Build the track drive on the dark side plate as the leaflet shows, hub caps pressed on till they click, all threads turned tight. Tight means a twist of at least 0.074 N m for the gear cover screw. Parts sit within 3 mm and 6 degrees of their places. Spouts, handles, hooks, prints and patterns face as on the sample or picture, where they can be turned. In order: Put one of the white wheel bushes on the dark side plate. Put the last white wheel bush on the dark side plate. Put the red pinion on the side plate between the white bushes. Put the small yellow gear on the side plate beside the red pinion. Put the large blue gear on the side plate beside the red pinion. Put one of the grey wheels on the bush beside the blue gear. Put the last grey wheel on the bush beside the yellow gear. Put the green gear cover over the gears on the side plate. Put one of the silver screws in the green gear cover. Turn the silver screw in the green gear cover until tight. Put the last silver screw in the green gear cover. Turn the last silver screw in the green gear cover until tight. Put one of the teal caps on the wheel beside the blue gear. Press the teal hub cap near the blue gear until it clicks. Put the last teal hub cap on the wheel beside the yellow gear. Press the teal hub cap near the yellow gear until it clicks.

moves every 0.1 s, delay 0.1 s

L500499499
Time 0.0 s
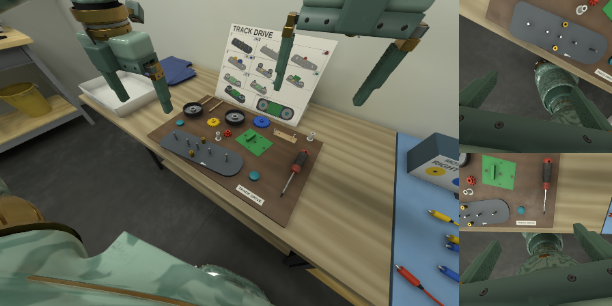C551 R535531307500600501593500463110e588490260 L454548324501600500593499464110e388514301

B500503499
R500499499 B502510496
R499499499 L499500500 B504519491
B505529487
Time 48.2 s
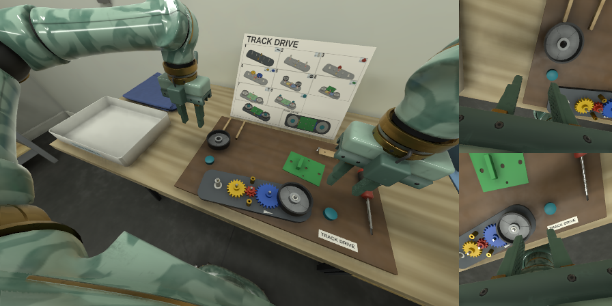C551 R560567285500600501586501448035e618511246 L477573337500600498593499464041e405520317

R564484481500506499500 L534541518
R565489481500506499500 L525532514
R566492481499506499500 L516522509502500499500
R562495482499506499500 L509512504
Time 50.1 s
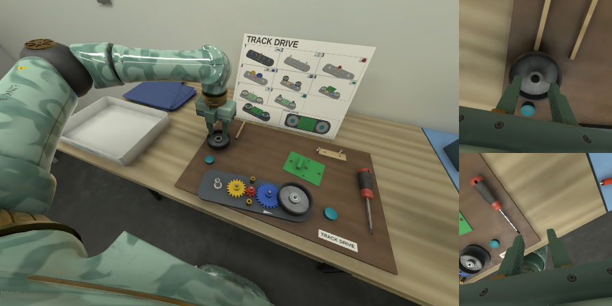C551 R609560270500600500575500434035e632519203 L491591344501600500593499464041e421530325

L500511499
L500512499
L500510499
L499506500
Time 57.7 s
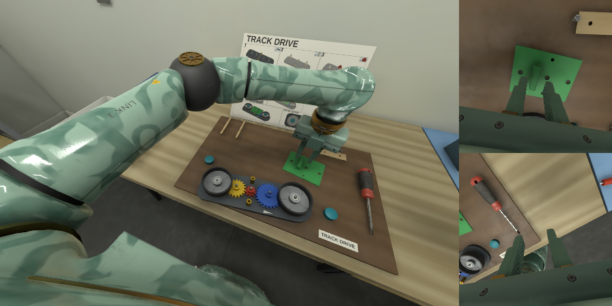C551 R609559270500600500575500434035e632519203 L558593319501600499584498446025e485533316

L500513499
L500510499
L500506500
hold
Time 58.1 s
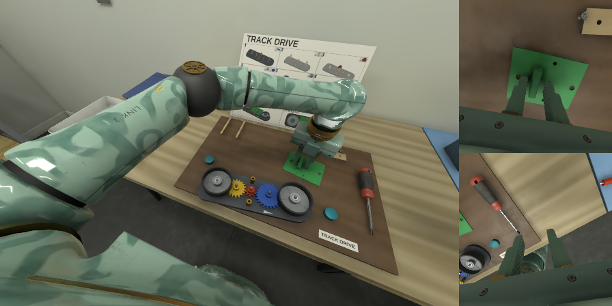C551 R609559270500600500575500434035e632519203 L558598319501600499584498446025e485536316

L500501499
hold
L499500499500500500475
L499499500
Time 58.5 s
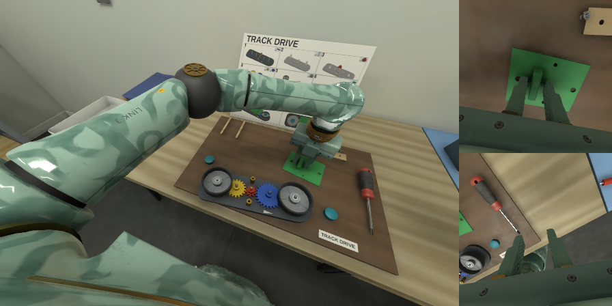C551 R609559270500600500575500434035e632519203 L558599319501600499584498446025e485536316

hold
hold
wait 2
L500494499
L500489499501501500500
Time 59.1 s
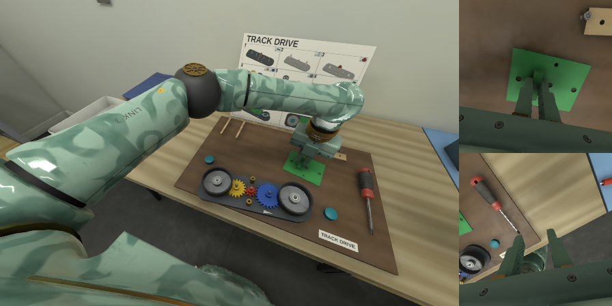C551 R609559270500600500575500434035e632519203 L558599319501600499584498446010e485536316

L500481500501511500500
L499475500500523500500
L495469497500535500500
L489467492500544501500
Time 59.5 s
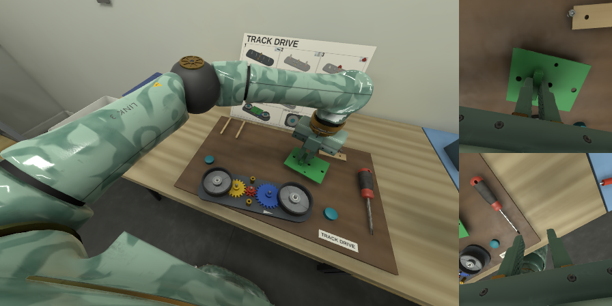C551 R609559270500600500575500434035e632519203 L558592319501600499575498434010e484533316

L480471485500548501500
L473477480500548501500
L467486477500548501500
L465492475500548501500
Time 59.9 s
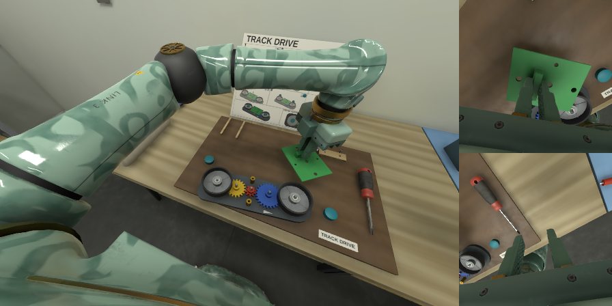C551 R609559270500600500575500434035e632519203 L550581314501600500519499402010e477530320

L464497474500548501500e473514511
L464500474499548501500e476517509
L465503474499548501500e478519507
L467505475500548501500e481520505
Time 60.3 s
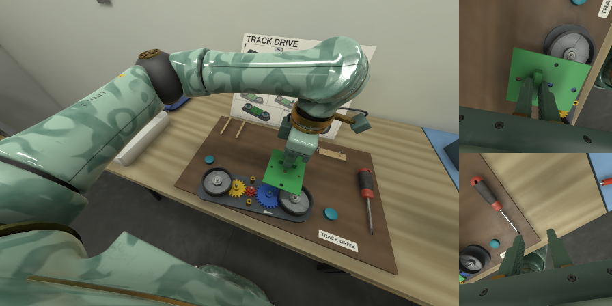C551 R609560270500600500575500434035e632519203 L536579304502600500451500413010e466535325

L470508477500548501500e484523503
L474512481500548501500e488526501
L482514487500548501500e493530498
L489515492500546500500e496532496
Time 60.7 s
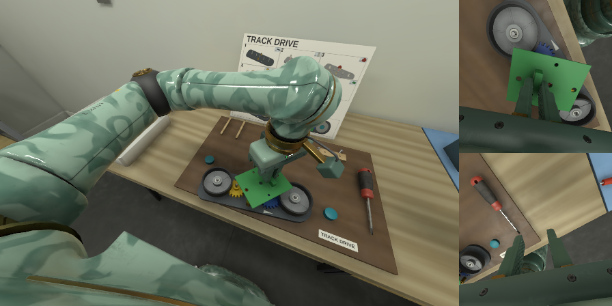C551 R609560270500600500575500434035e632519203 L523582296501600500407501464010e459544326

L495512495500538500500e498524496
L498509497500528500500e499511498
L500504499500515500500e499501499
hold
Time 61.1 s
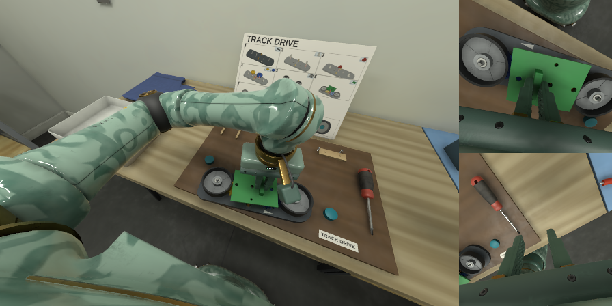C551 R609559270500600500575500434035e632519203 L520587293501600499402502519010e458553325

hold
hold
L499502500500500501500
L499504501
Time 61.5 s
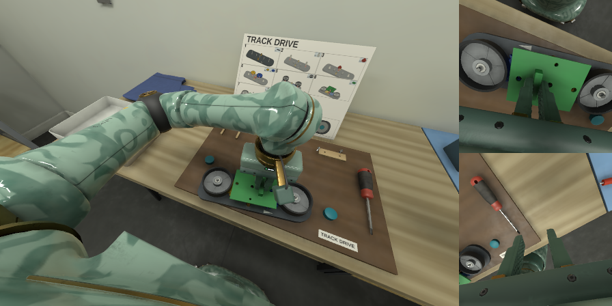C551 R609560270500600500575500434035e632519203 L521588294501600499403502523010e458554325

L499505501500501501500
L500505500
L500506500
L500507500
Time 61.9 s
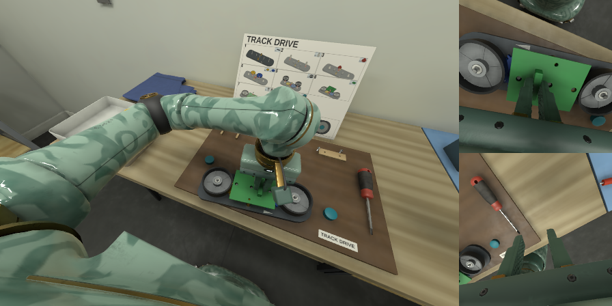C551 R609560270500600500575500434035e632519203 L520590294500600499403500524010e458555324

hold
hold
L500500499
hold
L499500499501500500510
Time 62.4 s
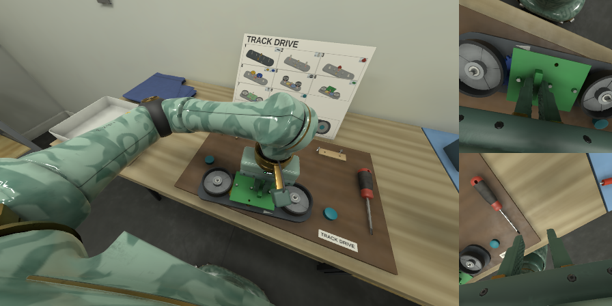C551 R609560270500600500575500434035e632519203 L521592294500600499403500524010e457557324

hold
hold
hold
hold
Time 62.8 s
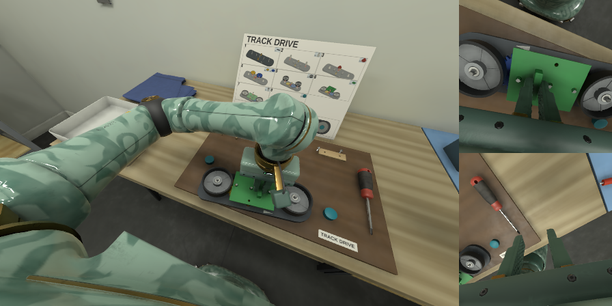C551 R609560270500600500575500434035e632519203 L520591294500600499403500524015e457556324

L500500500
R499500501500500500487 L500498500
R496503508 L500491500
R491506517 L499482500500498500515
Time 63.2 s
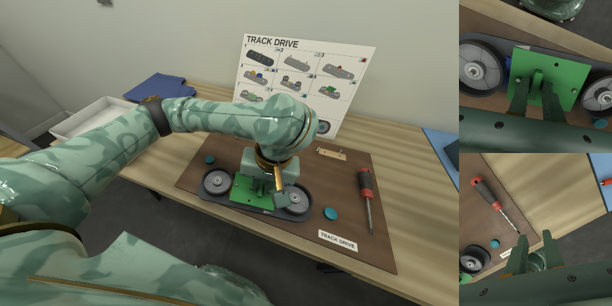C551 R609560271500600500575500434022e632519203 L520591294500600499403500524020e457556324

R485512530 L494469503500489500500
R480517541 L486460507500478500500e486458509
R477521549501500500500 L474458513500467500500
R474522552 L464462518499459500500
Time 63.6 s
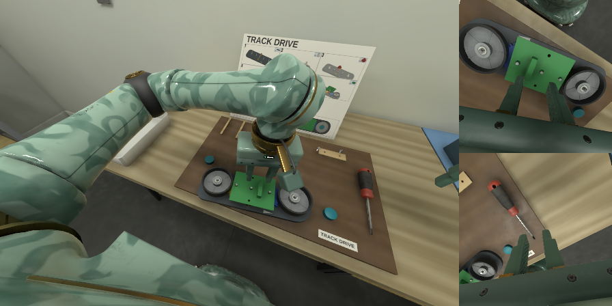C551 R603566285500600500575500434022e630516216 L516578296500600500400500503035e455544327

R473524553 L456469522500456500500
R473524554 L451476524500455500500e438470495
R474525553 L448482526500455500500
R475526553 L447485527500455500500
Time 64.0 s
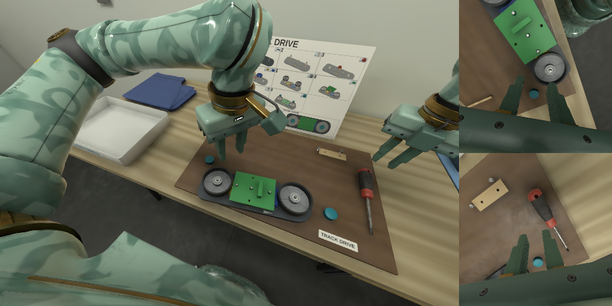C551 R592575307500600500575500434022e624517239 L498566305501600500418500443035e434527327

R475527552 L447488527500455501500
R476528550 L447491526499455501500
R480526543 L446493527500455500500
R484524534 L446495528500455500500
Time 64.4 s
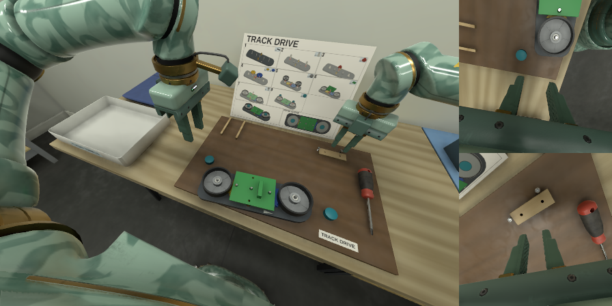C551 R583587328500600500575500434022e611523259 L477561316501600499468500405035e408521318

R489518523 L447496527500455501500
R494513514 L449497525500455501500
R498506507 L455499522500455501500
L463500518500456501500
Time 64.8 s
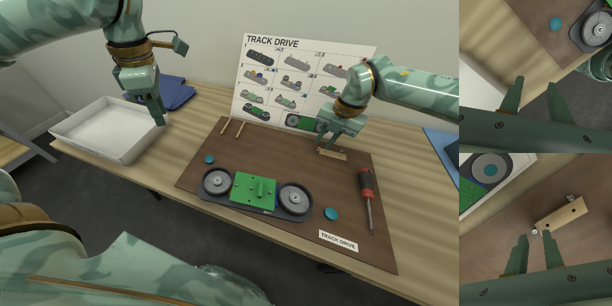C551 R579594337500600500575500434022e602529269 L456559327502600500531499405035e390522306

L474500513500463501500
R501500499 L483500509500473501500
L491500505500486501500
L497500501
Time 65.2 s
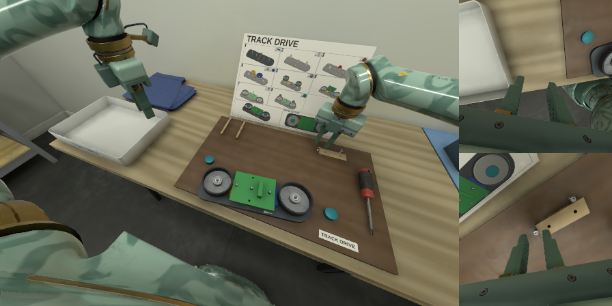C551 R579594337500600501575500434022e602529269 L447559333501600500571499430035e384523300

hold
hold
hold
R500505499
R500511499
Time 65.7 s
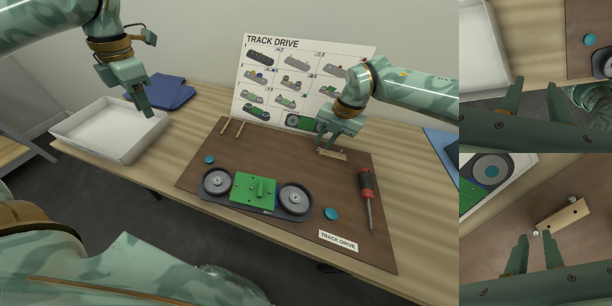C551 R579594337500600501575500434022e602529269 L446559333501600500572499431035e384523300

R500511499
R500506500
R500503499
hold
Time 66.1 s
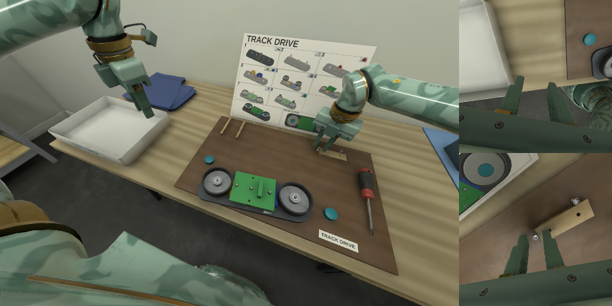C551 R579598337500600501575500434022e602532269 L446559333501600500572499431035e384523300

hold
hold
R500499500500500500478
hold
hold
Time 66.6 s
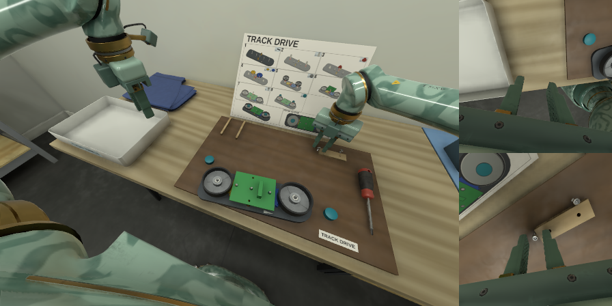C551 R579598337500600501575500434022e602532269 L446559333501600500572499431035e384523300

hold
hold
hold
R499491499
R497480498500499500500
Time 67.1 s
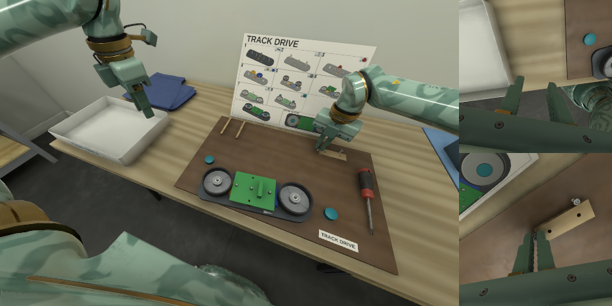C551 R579598337500600501575500434007e602532269 L446559333501600500572499431035e384523300

R487470493500493500500
R474467486500486500500
R460472478500479500500
R451481473499475500500
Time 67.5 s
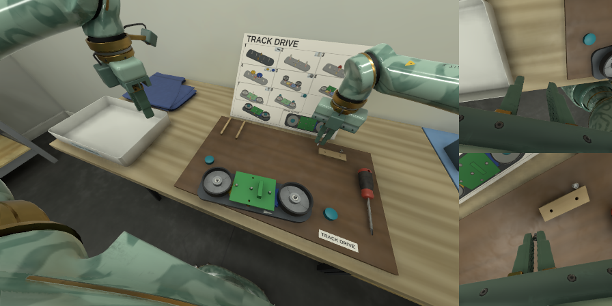C551 R571586333501600501583500445007e602525268 L446559333501600500572499431035e384523300

R446490470499472500500
R444495470499471501500
R443498470500471501500
R444500470500472501500
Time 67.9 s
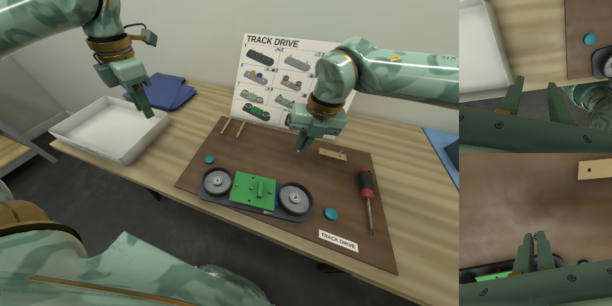C551 R549582321501600501598500481007e599520269 L446560333501600500572499431035e384523300

R444501470500472500500
R446503471499471500500
R453505474499471500500
R462507479500473501500
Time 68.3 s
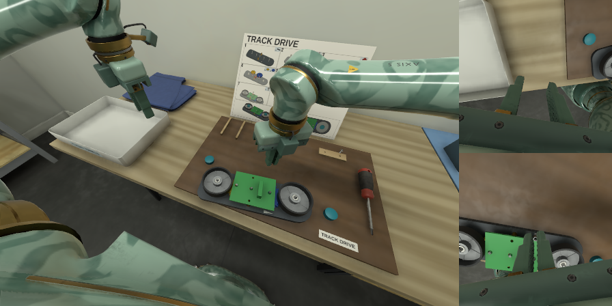C551 R527584309501600501597499522007e590518274 L446560333501600500572499431035e384523300

R476508486500478501500
R488509493500484501500
R495506497500491500500
hold
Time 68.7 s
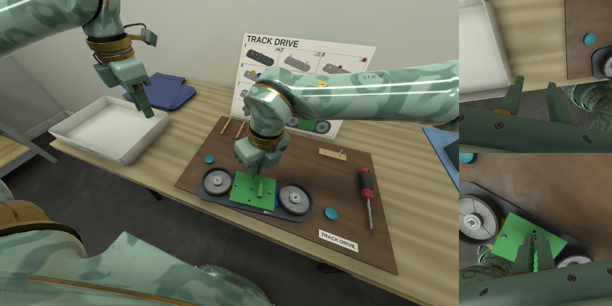C551 R518587305500600501587499549007e583519277 L446559333501600500572499431035e384523300

R500500500
hold
hold
hold
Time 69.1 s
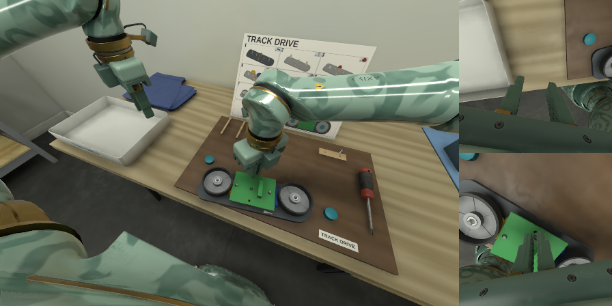C551 R517588305501600501586499550007e583519277 L446559333501600500572499431035e384523300

R500502499
R500505499500500501500
R500506499
R500505499
R500504499
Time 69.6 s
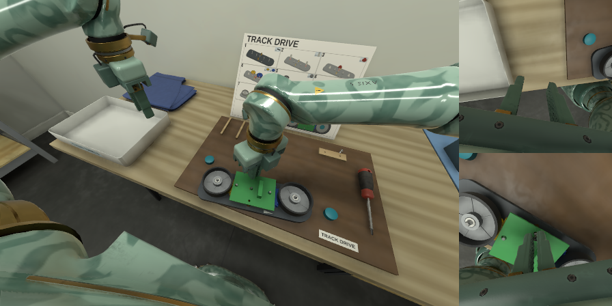C551 R518589305500600501586500550007e583520278 L446560333501600500572499431035e384523300

R500504499
hold
hold
R500502500499524500500
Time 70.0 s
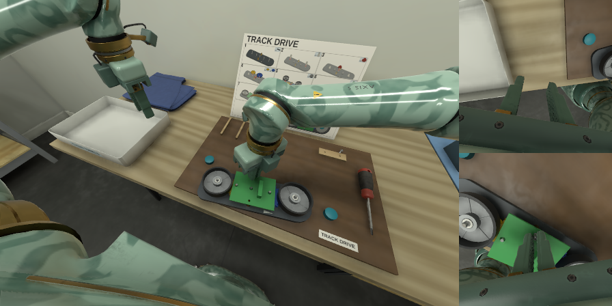C551 R518590305500600501586500550007e583521278 L446559333501600500572499431035e384523300

R500502499499549500500e503512501
R500502499500562500500
R500502500500563500500
R500502500500563500500
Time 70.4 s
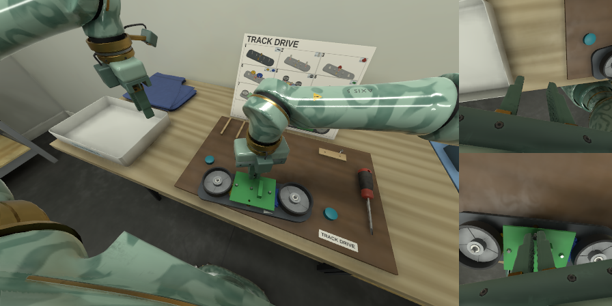C551 R518591305500600501600500498007e584524278 L446560333501600500572499431035e384523300

R500502500500563500500
R500502499500563501500e503518501
R501502499500563501500
R501502499499563501500
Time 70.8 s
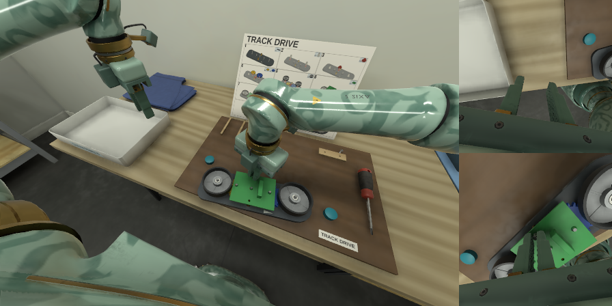C551 R518591305501600501561501421007e584529279 L446560333501600500572499431035e384523300

R501502499499563500500
R501502499499563500500
R501502499500563500500e500520500
R501502499500563500500
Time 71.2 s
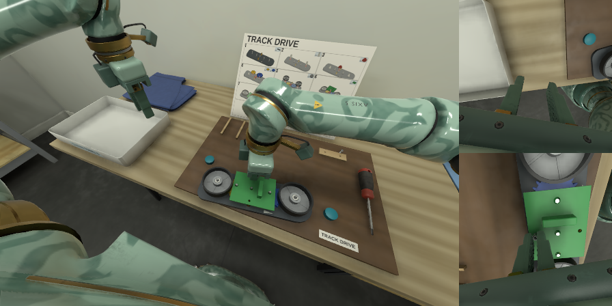C551 R518591305500600501477501403007e585535279 L446559333501600500572499431035e384523300

R501502499500563501500
R500502499499563501500
R500502499499563501500e498521499
R500502499499563500500
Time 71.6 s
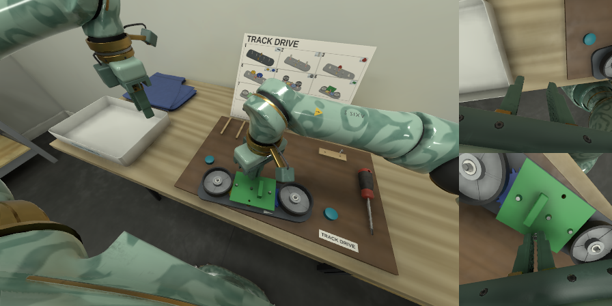C551 R518591305500600501410500457007e585542278 L446560333501600500572499431035e384523300

R500502499499563500500
R500502499499563501500e498513498
R500502499499563501500e500506499
R500502499499563500500e500502499
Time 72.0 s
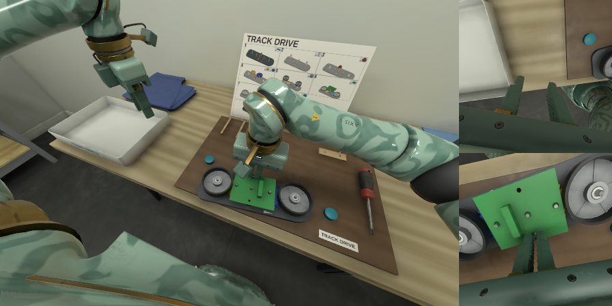C551 R518591305500600501410500543007e584549278 L446560333501600500572499431035e384523300

R500502499499563500500e500502500
R500502499500563500500e500502500
R500502499500562500500e500502500
R500502499499563500500e499503499
